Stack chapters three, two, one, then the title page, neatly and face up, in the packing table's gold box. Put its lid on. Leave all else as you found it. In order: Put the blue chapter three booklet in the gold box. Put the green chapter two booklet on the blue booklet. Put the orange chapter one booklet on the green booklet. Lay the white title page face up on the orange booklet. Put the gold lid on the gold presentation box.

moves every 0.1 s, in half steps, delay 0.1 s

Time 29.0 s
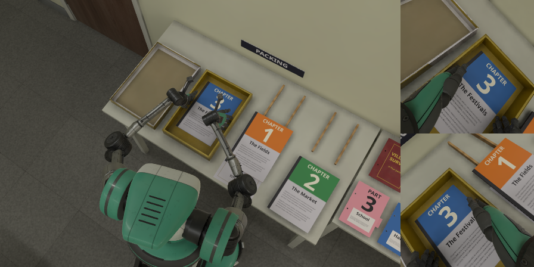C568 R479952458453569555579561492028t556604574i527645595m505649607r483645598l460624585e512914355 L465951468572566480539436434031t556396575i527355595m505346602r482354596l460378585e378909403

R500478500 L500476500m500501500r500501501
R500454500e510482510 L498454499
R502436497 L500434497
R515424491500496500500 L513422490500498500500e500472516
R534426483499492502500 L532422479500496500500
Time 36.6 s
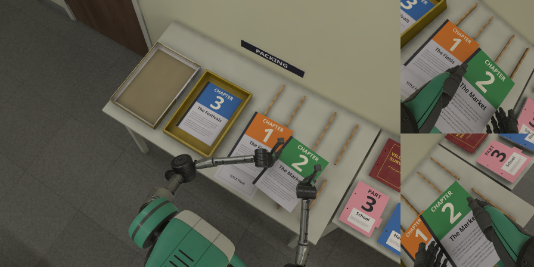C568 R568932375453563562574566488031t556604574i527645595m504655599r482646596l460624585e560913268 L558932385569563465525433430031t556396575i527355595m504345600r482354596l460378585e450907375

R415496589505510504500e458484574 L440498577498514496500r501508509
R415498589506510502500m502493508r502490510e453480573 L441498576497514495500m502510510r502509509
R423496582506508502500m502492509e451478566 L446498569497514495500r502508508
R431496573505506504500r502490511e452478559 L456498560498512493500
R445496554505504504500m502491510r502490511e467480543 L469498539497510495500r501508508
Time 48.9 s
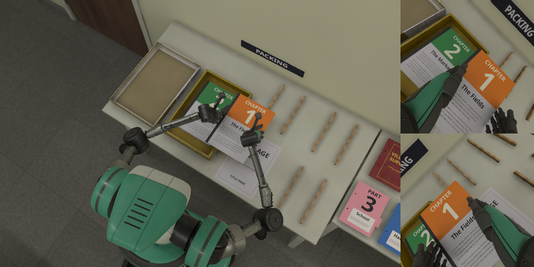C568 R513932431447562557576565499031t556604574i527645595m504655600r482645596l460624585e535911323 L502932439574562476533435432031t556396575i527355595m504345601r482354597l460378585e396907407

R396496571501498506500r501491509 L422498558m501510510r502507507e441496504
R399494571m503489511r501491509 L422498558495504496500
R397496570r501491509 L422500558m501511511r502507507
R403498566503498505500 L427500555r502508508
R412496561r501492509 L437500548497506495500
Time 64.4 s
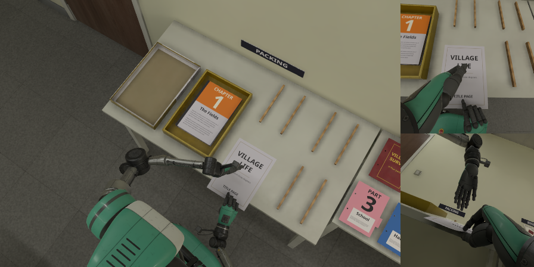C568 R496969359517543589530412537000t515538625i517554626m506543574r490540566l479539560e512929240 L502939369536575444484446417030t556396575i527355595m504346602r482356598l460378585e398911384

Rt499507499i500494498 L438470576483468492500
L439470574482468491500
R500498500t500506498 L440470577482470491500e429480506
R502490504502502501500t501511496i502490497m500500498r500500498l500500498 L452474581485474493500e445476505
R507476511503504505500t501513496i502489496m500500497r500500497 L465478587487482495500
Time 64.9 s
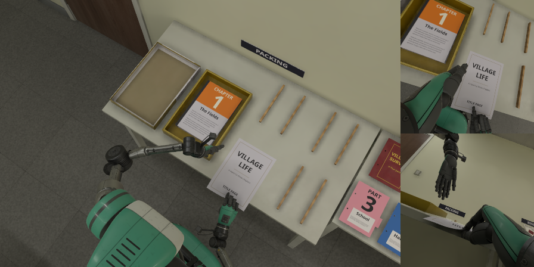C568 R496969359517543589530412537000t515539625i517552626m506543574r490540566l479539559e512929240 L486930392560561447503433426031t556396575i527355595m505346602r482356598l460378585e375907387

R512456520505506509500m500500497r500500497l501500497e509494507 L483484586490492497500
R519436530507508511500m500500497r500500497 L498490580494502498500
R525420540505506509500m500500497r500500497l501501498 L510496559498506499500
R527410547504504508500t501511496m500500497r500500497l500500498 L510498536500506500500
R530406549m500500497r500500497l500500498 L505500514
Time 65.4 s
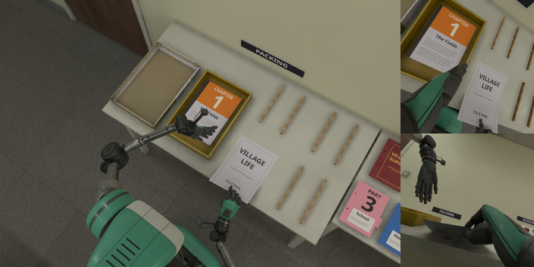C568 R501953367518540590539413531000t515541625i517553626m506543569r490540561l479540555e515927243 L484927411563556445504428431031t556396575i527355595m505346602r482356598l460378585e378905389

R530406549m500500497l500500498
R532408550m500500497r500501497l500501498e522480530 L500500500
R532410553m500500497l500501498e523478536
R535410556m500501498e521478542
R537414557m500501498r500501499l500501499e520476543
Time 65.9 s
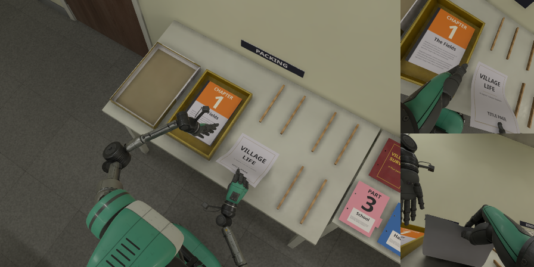C568 R509932379518540590540413530000t515540625i517553626m506544565r490541557l478540552e519923249 L484927412562556445504428431031t556396575i527355595m505346602r482356598l460378585e379905389

R537414557m500501499l500501499e519472548
R537412557r500502499e517470549
R535412553e517466549
R532408550e517462549
R528404545501502498500e519456548
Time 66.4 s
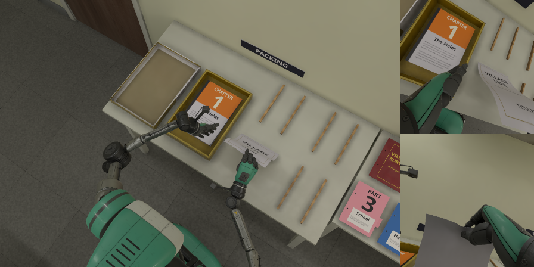C568 R519909394518540590540413530000t515540625i517553626m506545563r490543556l478542551e524915261 L484927412562556445504428431031t556396575i527355595m505346602r482356598l460378585e379905389

R528404545e516452548
R534418554500504500500e506454558
R541434568502508501500e493460568
R542462573502510501500e482472572
R540486569500512500500e473482567
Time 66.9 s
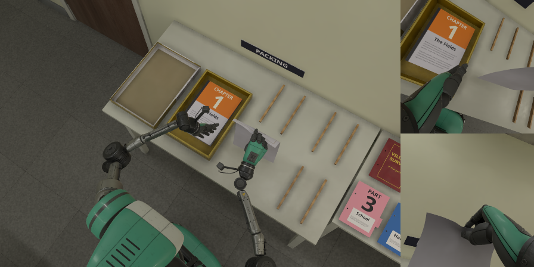C568 R529886410522539590541413528000t515540625i517553626m506545563r490543556l478542551e525902280 L484927412562556445504428431031t556396575i527355595m505346602r482356598l460378585e379905389

R531498552500510500500e475488552
R518500532501506498500
R507502513
R503500502500502500500
hold
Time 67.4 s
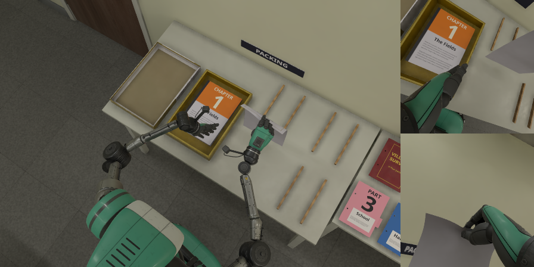C568 R535885420527539588542413526000t515540625i517553626m506545563r490543556l478542551e522900288 L484927412562556445504428431031t556396575i527355595m505346602r482356598l460378585e379905389

hold
hold
hold
hold
hold
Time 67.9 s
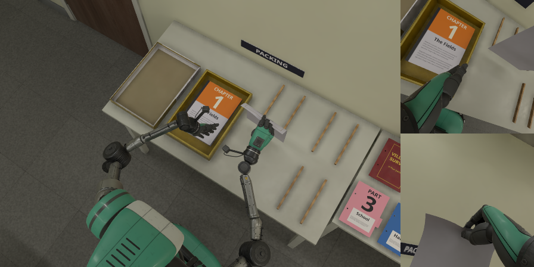C568 R535885420527539588542413526000t515540625i517553626m506545563r490543556l478542551e522900288 L484927412562556445504428431031t556396575i527355595m505346602r482356598l460378585e379905389

hold
hold
hold
hold
hold
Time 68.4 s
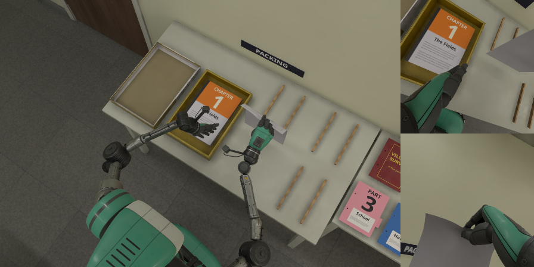C568 R535885420527539588542413526000t515540625i517553626m506545563r490543556l478542551e522900288 L484927412562556445504428431031t556396575i527355595m505346602r482356598l460378585e379905389

hold
hold
hold
hold
B502505501
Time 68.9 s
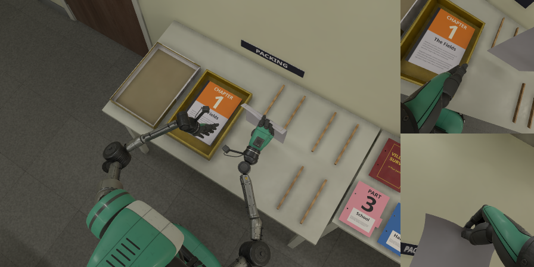C568 R535885420527539588542413526000t515540625i517553626m506545563r490543556l478542551e522900288 L484927412562556445504428431031t556396575i527355595m505346602r482356598l460378585e379905389

B505516503
B510529505
B514540507
B517549509
B518556510
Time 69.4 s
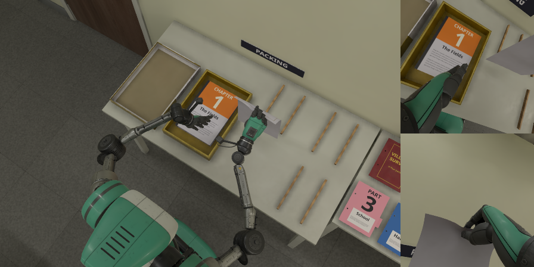C568 R526885434525539589542413526000t515540625i517553626m506545563r490543556l478542551e516900299 L476927425563556446505428431031t556396575i527355595m505346602r482356598l460378585e372905398

B520560511
B521562511
B521561511
B519558511
B517552510
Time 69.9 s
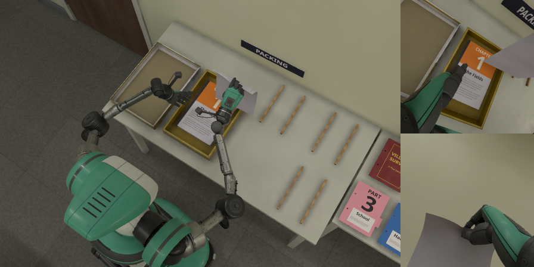C568 R501885471522539589541413528000t515540625i517553626m506545563r490543556l478542551e496900338 L451927460565556449508428431031t556396575i527355595m505346602r482356598l460378585e347905430

B515544508
B512534506
B508522504
B503510502
hold
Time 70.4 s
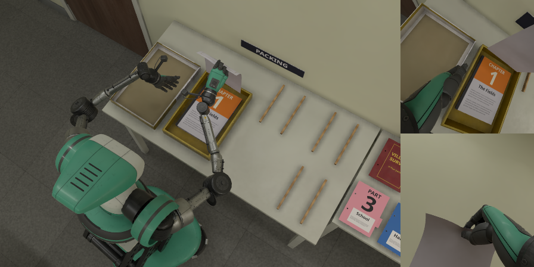C568 R488886488520539590540413529000t515540625i517553626m506545563r490543556l478542551e486900354 L439927476566555450509427432031t556396575i527355595m505346602r482356598l460378585e336905443

hold
hold
hold
hold
hold
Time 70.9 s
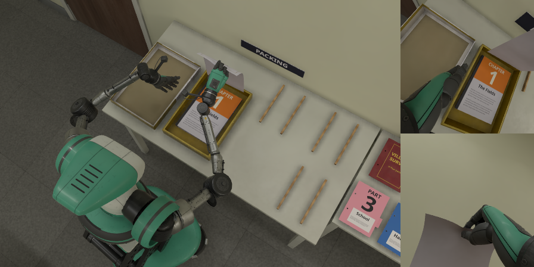C568 R489885487520539590540413529000t515540625i517553626m506545563r490543556l478542551e486900354 L439927475566556450509428432031t556396575i527355595m505346602r482356598l460378585e336905443

hold
hold
hold
hold
hold
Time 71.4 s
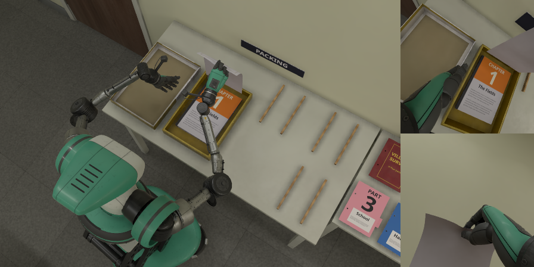C568 R489885487520539590540413529000t515540625i517553626m506545563r490543556l478542551e486900354 L439927475566556450509428431031t556396575i527355595m505346602r482356598l460378585e336905443

hold
hold
hold
hold
hold
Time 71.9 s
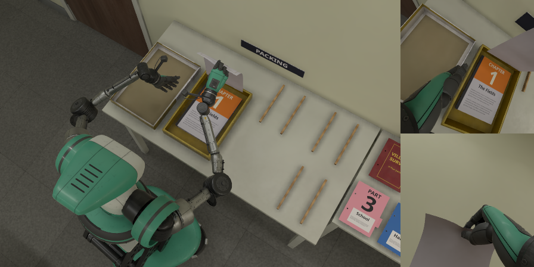C568 R489885487520539590540413529000t515540625i517553626m506545563r490543556l478542551e486900354 L439927475566556450509428431031t556396575i527355595m505346602r482356598l460378585e336905443

hold
hold
hold
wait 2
R500508497500504500500
R500522497500506500500
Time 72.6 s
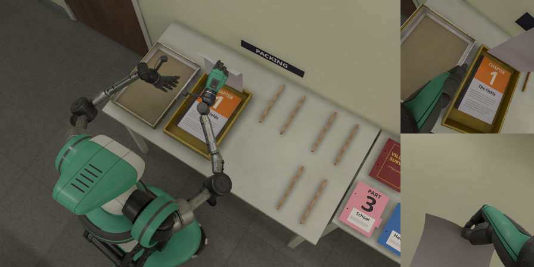C568 R489885487520539590540413529000t515540625i517553626m506545563r490543556l478542551e486900354 L439927475566556450509428431031t556396575i527355595m505346602r482356598l460378585e336905443

R498548496500506500500
R496570492
R482578471500502500500e495540474
R463568446e507540455
R451554426e513542441
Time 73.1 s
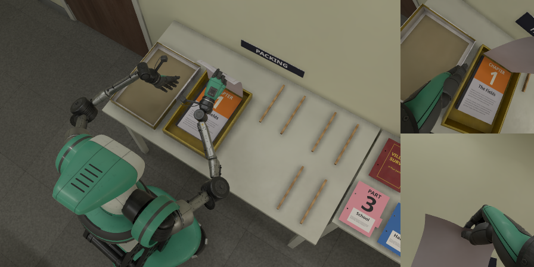C568 R487900483524539589541413527000t515540625i517553626m506545563r490543556l478542551e484908351 L439927475566556450509428432031t556396575i527355595m505346602r482356598l460378585e336905443

R446548417499500502500e511540437
R444552418496498502500e506536437
R448558424496498502500e501534440
R453570430495500503500e496534446
R457578438493500505500e493532451
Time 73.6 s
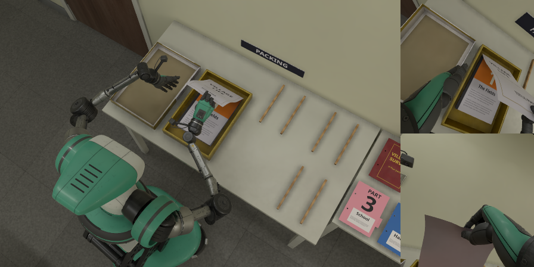C568 R473915462523541588542414529000t515540625i517553626m506545563r490543556l478542551e486918336 L439927475566556450509428431031t556396575i527355595m505346602r482356598l460378585e336905443

R462586445489498507500e490528457
R465590450484498510500e490524461
R469592455479500514500e489520469
R471592459478500516500e488516473
R474582462478500516500e491514475
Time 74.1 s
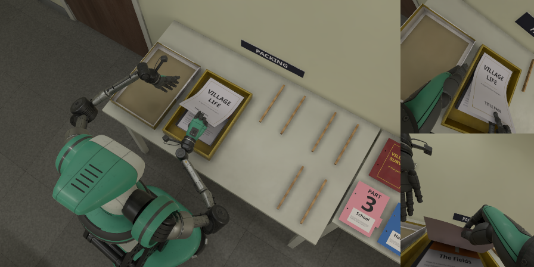C568 R463938449518554582550423540000t515540625i517553626m506545563r490543556l478542551e483925325 L439927475566556450509428431031t556396575i527355595m505346602r482356598l460378585e336905443

R477570464478500516500e494510478
R481548470483500512500
R488526480489500507500
R493512489
hold
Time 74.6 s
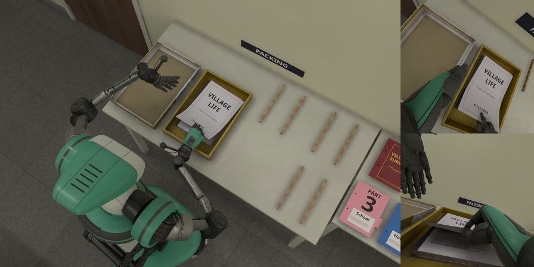C568 R458953441511567573557435550000t515540625i517553626m506545563r490543556l478542551e481928319 L439927475566556450509428431031t556396575i527355595m505346602r482356598l460378585e336905443

hold
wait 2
L508500496503502500500
L516504492506506499500
L531508486508514499500
L546512480511518499500
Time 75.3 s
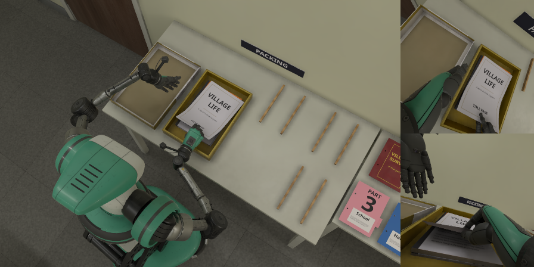C568 R458953441511567573557435550000t515540625i517553626m506545563r490543556l478542551e481928319 L441927474565557450508429430031t556396575i527355595m505346602r482356598l460378585e337905443

L561516474516522500500
L569518470518526499500
L573520468520528498500
L572520470520528498500
L570520469520528498500
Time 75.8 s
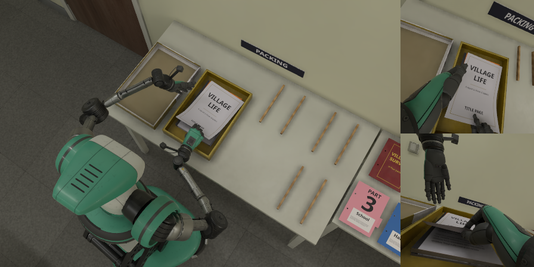C568 R458953441511567573557435550000t515540625i517553626m506545563r490543556l478542551e481928319 L456932467554563445491439421031t556396575i527355595m505346602r482356598l460378585e350907443

L571518467520528498500
L571520467520528498500
L570522469520528498500
L563538471518524496500
L551552477515518497500
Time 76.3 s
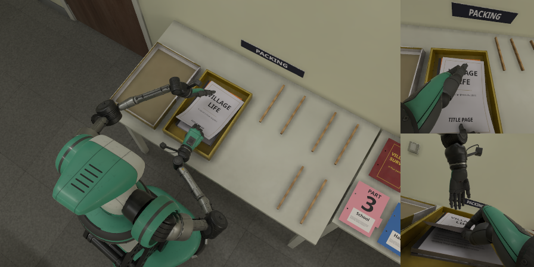C568 R458953441511567573557435550000t515540625i517553626m506545563r490543556l478542551e481928319 L474938459540572444468454417031t556396575i527355595m505346602r482356598l460378585e366907440

L528560487508510499500
L511558496e507512491
L500544500e498508496
L499528502
R501498498500496500500 L498512503500494500500
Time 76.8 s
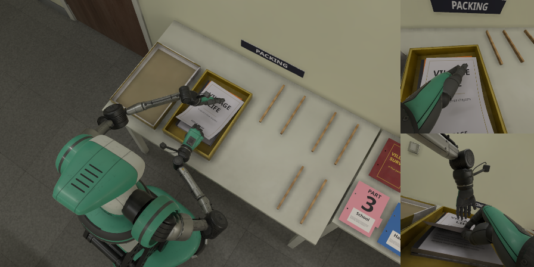C568 R458953441511567573557435550000t515540625i517553626m506545563r490543556l478542551e481928319 L481952456536576445459460418031t556396575i527355595m505346602r482356598l460378585e372910437

R504500498500492500500 L496506505500492500500
R504500498500488500500 L494504508500490500500
R504500501500490500500 L494502508498490499500
R502500501500494500500
L498500503499496502500r497500500
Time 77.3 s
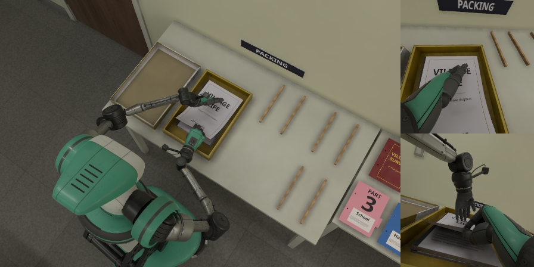C568 R458953441506567574553435554000t515540625i517553626m506545563r490543556l478542551e484926317 L481954457540576448465461415031t556396575i527355595m505346602r484355597l460378585e370911437

L499500502499498502500
hold
L500502500r497500501
R500500500499500502500
R500504500496500502500t501505498i501494498m500500502r500499502l500499501
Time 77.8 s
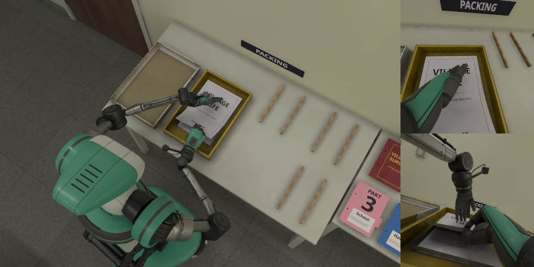C568 R458953441506567574553435555000t515540625i517553626m506545563r490543556l478542551e484926317 L480953457540576449466461415031t556396575i527355595m505346602r483354597l460378585e370911437

R500508500495500503500t500494499i499506500m500500506r500499504l500499503 Lr497501501
R500512500491500505500t500487499i498515500m500497509r500497507l501497506 L500502500r496500500
R498516499487500507500t500486500i498516500m500497506r500498507l501498507
R495514493484500510500t500491500i499509499m500499504 Lr496500499
R491512488480500512500
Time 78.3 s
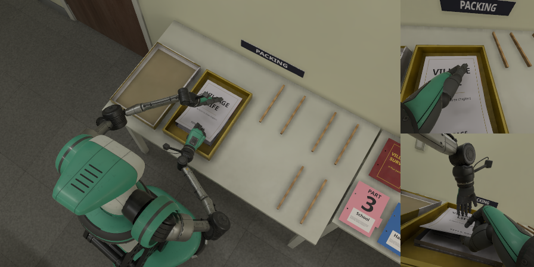C568 R458956440501574567557444560013t515527624i515567626m506542572r490540564l479538559e484925318 L481953457540576449466461414031t556396575i527355595m505346602r482354597l460378585e370911437

R491510485479500514500r500500502 Lr497501500
R491510485479500514500m500501502e515486507 Lr497500499
R491508488481500511500e512486507
R495504491487500507500
R497492495 Lr497499498
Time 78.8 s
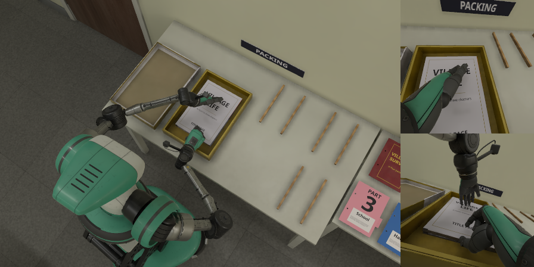C568 R455959436493583555562460568014t515526624i515568625m506543574r490540566l479539559e487923319 L480953458541576449466461414031t556396575i527355595m505346602r482356599l460378585e370911437

R497482495500500500500 Lr497499497
R495462491502500497500 Lr497499497
R493446487504500498500 Lr497499496
R491438485504500498500 Lr496498495
R488440486504500498500e513486500 Lr496498494
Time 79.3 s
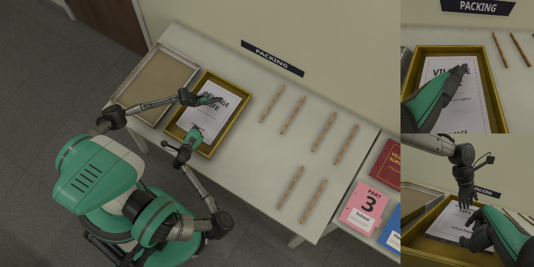C568 R454950433493583556562460567014t515526624i515568625m506543574r490540566l479539559e488921318 L480953458540576449466461414031t556396575i527355595m505346602r482354597l460378585e370911437

R491454488502500497500 Lr497499497
R495472493502500497500 Lr498501499
R498486499 Lr499501501
Lr500501501
Lr500501502
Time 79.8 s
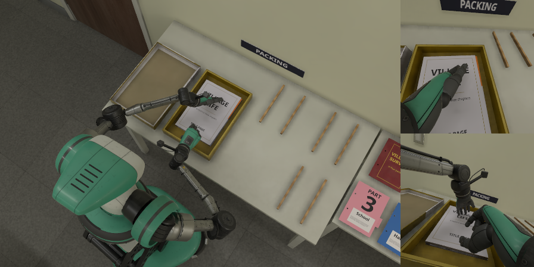C568 R452941432495582557561457567014t515526624i515568625m506543574r490540566l479539559e490919318 L480954457540576449466461415031t556396575i527355595m505346602r480353592l460378585e370911437

Lr500501503
Lr500501503
R503500500499502504500 L501500498r501502503
R510500500498504509500 Lr501503505
R520500503496510515500 L502500497r501503505
R528500504491514521500 L502500497r500503505
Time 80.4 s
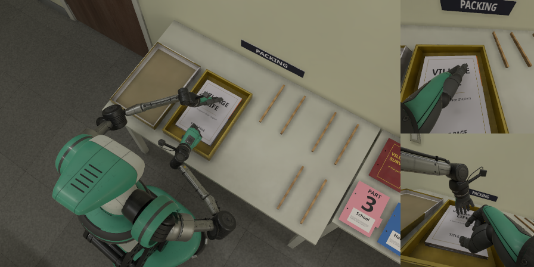C568 R454941432493582557564460566014t515526624i515568625m506543574r490540566l479539559e490919317 L480954457540576449466461415031t556396575i527355595m505346602r482354595l460378585e370911437

R535500504490518525500 L504502495
R540500504489520530500 L504500495
R540500504489520530500 L502496497r499503503
R539498505491520531500e509490505 L502488497
R538498504491520531500 L501470498
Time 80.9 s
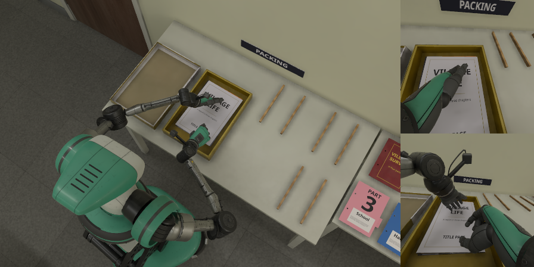C568 R464942433479583552583487554014t515526624i515568625m506543574r490540566l479539559e491918318 L481953456540576449466460415031t556396575i527355595m505346602r482357600l460378585e371911437

R536498503489520530500 L500450500r500499499
R532496502489520530500 L492438504494496501500r500498498
R529494502489520530500 L484436508490492503500r500498498
R528494504488520531500 L474446510486486505500
R526494505488520531500 L469458514483482505500
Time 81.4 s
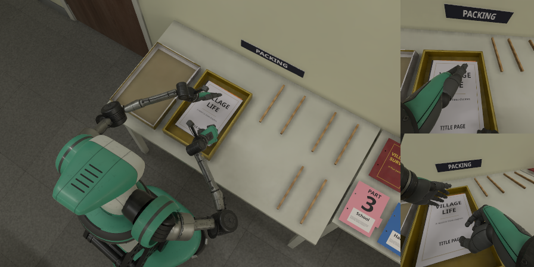C568 R471941433467580549591513540014t515526624i515568625m506543574r490540566l479539559e492917320 L479939457542574447470456415031t556396575i527355595m505346602r482355598l460378585e370908439

R525492504489520530500 L462474516481478505500
R525490504489520530500 L462482516478476506500
R522488504489520530500 L459488516477476507500
R521488506491522531500 L459488516478476506500
R518486506491520531500 L458488518478476506500e473496509
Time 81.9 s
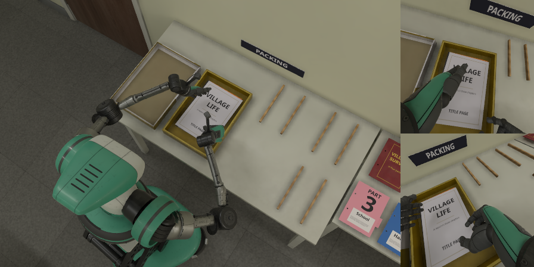C568 R477938435452572550587545518014t515526624i515568625m506543574r490540566l479539559e491917325 L469933462551565444493438422031t556396575i527355595m505346602r482355598l460378585e363907442

R518484506489520530500 L459488516478476506500e474494507
R517482508489520530500 L459486516478476506500
R517482508489520530500 L459488516477476507500
R515480507489520530500 L459488516477476507500
R514478508489520530500 L459488516478476506500
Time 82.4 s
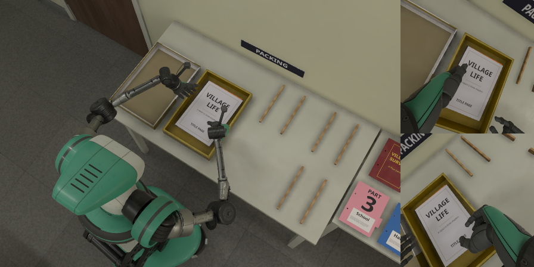C568 R481934436443563553575567500014t515526624i515568625m506543574r490540566l479539559e490916330 L459930466560557444511425435031t556396575i527355595m505346602r482355598l460378585e358906443

R513476510491520531500e502486527 L459488516478476506500
R511476511489520530500 L460488515479476507500
R511474511491518528500 L465488513481480505500
R511478509492516524500 L471490511483484505500
R508486506494512518500 L478494508488488503500
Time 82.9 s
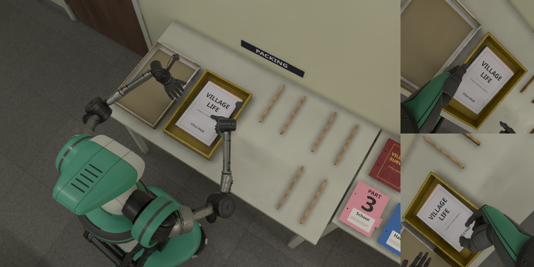C568 R484928439437552558553583482014t515526624i515568625m506543574r490540566l479539559e490913337 L450926470569550448527415454031t556396575i527355595m505346602r482355598l460378585e352906444

R505490504497508510500 L486496505493492502500
L494498501497496500500
hold
hold
B500503501
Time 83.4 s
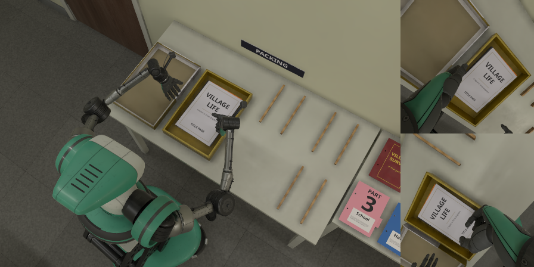C568 R485926440437549560546586478014t515526624i515568625m506543574r490540566l479539559e489912339 L447926471571549450531414460031t556396575i527355595m505346602r482355598l460378585e351906444

B501510502
B501522504
B502534506
B502544509
B503552510
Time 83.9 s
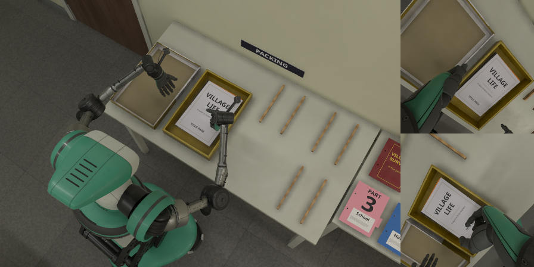C568 R476926448436549559546586479014t515526624i515568625m506543574r490540566l479539559e483912345 L438925478572549451531414460031t556396575i527355595m505346602r482355598l460378585e343906449

B503558511
B504561512
B503562512
B503562512
B503559511
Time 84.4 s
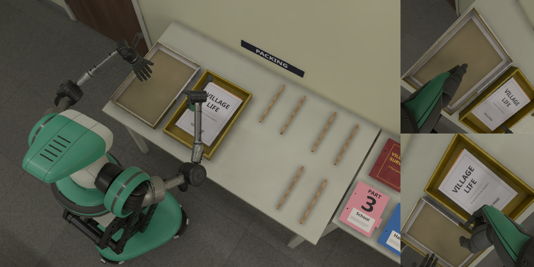C568 R447926473434549557547586481014t515526624i515568625m506543574r490540566l479539559e460912369 L408926502574549454533414461031t556396575i527355595m505346602r482355598l460378585e316906467

B503553511
B502544509
B502535507
B502524504
B501513502
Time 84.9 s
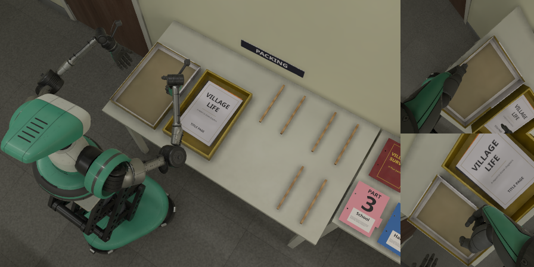C568 R423926491432549554548586482014t515526624i515568625m506543574r490540566l479539559e437912391 L382926519576548456534414463031t556396575i527355595m505346602r482355598l460378585e289906483

hold
hold
hold
hold
hold
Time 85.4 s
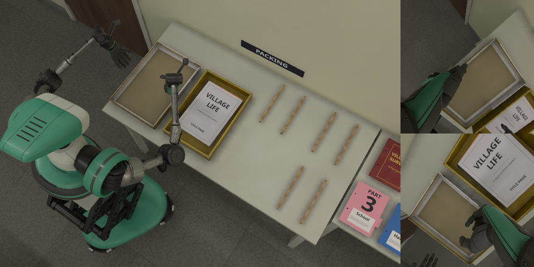C568 R423926491432549554548586482014t515526624i515568625m506543574r490540566l479539559e436912391 L383926519575549456534414462031t556396575i527355595m505346602r482355598l460378585e288906483

hold
Rt517508500i500514501m500500505r500500502
Rt541526491i501539497m498515536r499500517l500499507
Rt549545475i504560483m496561550r495528548l496510532
Rt531556461i510553476m498603521r493580544l486548543
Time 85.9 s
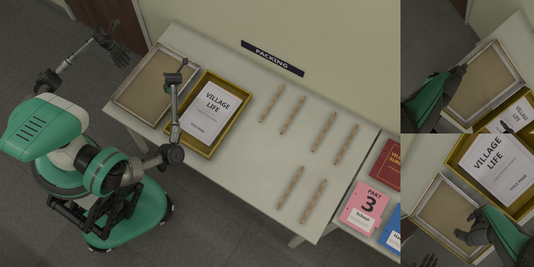C568 R422926492432549554548586482020t557550616i516608621m504562615r489542591l480538572e436912391 L382926519575549456534414462031t556396575i527355595m505346602r482355598l460378585e288906483

Rt500553458i509535476m500587492r493597511l480576521
Rt488533473i507515486m502543480r497568485l485569492
Rt490515488i503506493m501511491r500527484l494533485
Rt494505498m500507493r500509493l501509493
R500502500t496502500r500506494l501505495 L501502498
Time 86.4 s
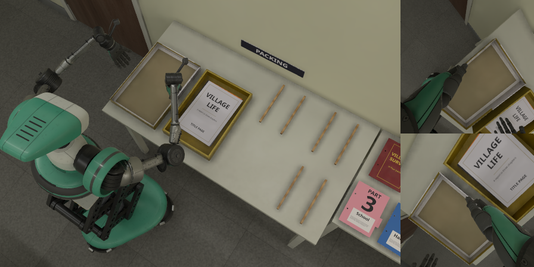C568 R422926492432549554548586482028t559602574i526643597m504649607r483640603l459618590e436912391 L382926519575549456534414462031t556396575i527355595m505346602r482355598l460378585e288906483

R500510500 L504510498
R500522500m500501499 L507522498
R500542500t501500500 L510542497
R497558500t500500499 L511558496
R497564500t501500500 L507564495
